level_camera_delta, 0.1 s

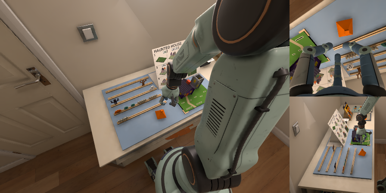R 137 576 364, 0 100 0, -88 0 48, 30, tips 0 -23 147, 20 11 146, -20 11 147. Base. Camera 709, 0 82 57, 100 0 0

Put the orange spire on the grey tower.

R476521476500508501499t500500500i500500500m500500500
